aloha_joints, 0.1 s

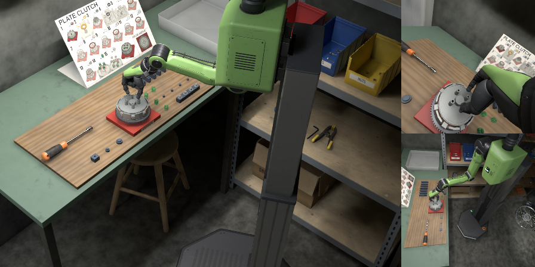R joints -2 10 106 -69 25, 479 -227 987, 2 8 -100, 94 -34 0, 20, tips 15 23 124, 15 71 126, 6 44 74, -10 40 66. Torso joints 931. Base. Camera -66 1304 2317, 13 -71 -69, -98 -21 4
[-0.032, 0.180, 1.856, -1.198, 0.437, 0.20, 0.015, 0.023, 0.124, 0.015, 0.071, 0.126, 0.006, 0.044, 0.074, -0.010, 0.040, 0.066, 0.931, 0.000, 0.000, 0.000]

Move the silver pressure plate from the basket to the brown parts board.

[-0.034, 0.174, 1.846, -1.186, 0.434, 0.22, 0.015, 0.022, 0.124, 0.015, 0.071, 0.126, 0.006, 0.043, 0.073, -0.010, 0.040, 0.066, 0.931, 0.000, 0.000, 0.000]
